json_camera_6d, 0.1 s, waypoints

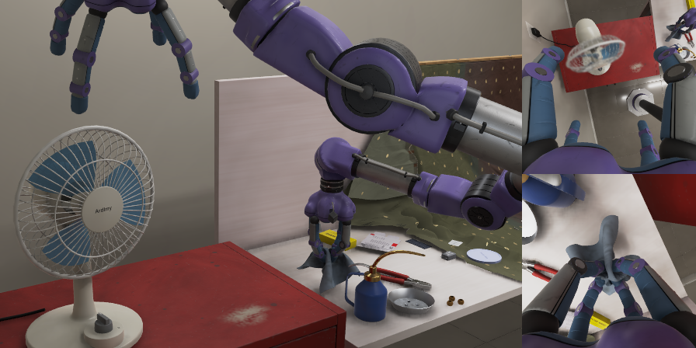R 175 213 1783, -3 96 28, -67 -23 70, 10, tips 0 -15 178, 14 -1 178, 0 14 179, -15 0 178. L -200 -157 979, -11 77 63, 37 -55 75, 195, tips 0 110 179, 110 0 179, 0 -110 179, -110 0 179. Camera 786, 2 -96 -27
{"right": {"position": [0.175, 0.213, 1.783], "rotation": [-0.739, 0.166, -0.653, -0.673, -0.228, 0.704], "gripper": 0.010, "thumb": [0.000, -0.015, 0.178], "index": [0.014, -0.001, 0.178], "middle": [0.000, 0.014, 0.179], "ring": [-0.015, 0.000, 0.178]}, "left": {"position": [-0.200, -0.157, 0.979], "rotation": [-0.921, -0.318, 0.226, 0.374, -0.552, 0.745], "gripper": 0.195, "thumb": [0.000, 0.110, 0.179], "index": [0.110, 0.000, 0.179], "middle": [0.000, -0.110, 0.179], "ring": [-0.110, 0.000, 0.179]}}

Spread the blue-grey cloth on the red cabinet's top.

{"right": {"position": [0.169, 0.191, 1.770], "rotation": [-0.739, 0.169, -0.652, -0.674, -0.213, 0.708], "gripper": 0.000, "thumb": [0.000, -0.008, 0.174], "index": [0.002, 0.000, 0.172], "middle": [0.000, 0.001, 0.172], "ring": [-0.004, 0.000, 0.172]}, "left": {"position": [-0.200, -0.157, 0.978], "rotation": [-0.921, -0.318, 0.226, 0.374, -0.551, 0.746], "gripper": 0.195, "thumb": [0.000, 0.110, 0.179], "index": [0.110, 0.000, 0.179], "middle": [0.000, -0.110, 0.179], "ring": [-0.110, 0.000, 0.179]}}
